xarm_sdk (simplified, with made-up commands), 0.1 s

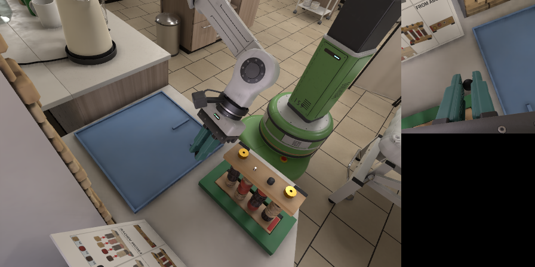R 823 252 934, 50 5 -86, 10 -99 0, 15. Base. Camera 1004 497 1366, -38 -52 -77, -88 47 11
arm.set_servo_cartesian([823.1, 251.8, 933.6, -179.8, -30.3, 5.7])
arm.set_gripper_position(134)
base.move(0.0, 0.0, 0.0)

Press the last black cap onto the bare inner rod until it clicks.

arm.set_servo_cartesian([782.2, 282.5, 947.9, -179.9, -30.2, 5.7])
arm.set_gripper_position(58)
base.move(0.2, 0.1, 0.0)
